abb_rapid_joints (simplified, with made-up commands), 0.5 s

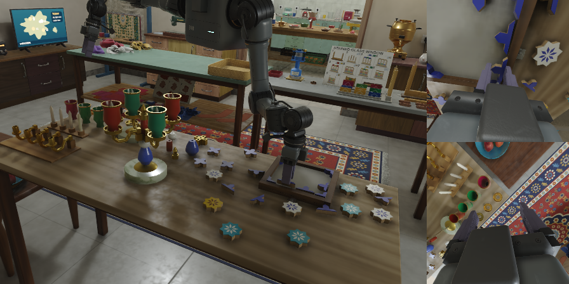R joints 112 92 -104 121 -82 -7 130, 405 -473 296, 31 -3 -95, -19 -98 -3, 94. L joints -13 0 56 111 38 -107 24, 146 572 52, 0 0 -100, 91 42 0, 29. Torso joints 453. Base. Camera 953 1133 605, -59 -69 -42, -78 63 6
T_ROB_R: MoveAbsJ [111.5,91.6,-104.4,121.3,-81.7,-7.3,130.3], v10, fine, tool0;
T_ROB_R: g_MoveTo 94.0;
T_ROB_L: MoveAbsJ [-13.0,-0.2,55.7,111.2,37.7,-107.4,23.5], v10, fine, tool0;
T_ROB_L: g_MoveTo 29.4;
Set_torso [453.4];
Set_base [0.0,0.0,0.0];

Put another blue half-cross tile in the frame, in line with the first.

T_ROB_L: MoveAbsJ [-11.9,-1.2,56.5,109.5,37.8,-105.2,22.2], v30, fine, tool0;
T_ROB_L: g_MoveTo 39.4;
Set_base [-0.1,-0.1,0.0];
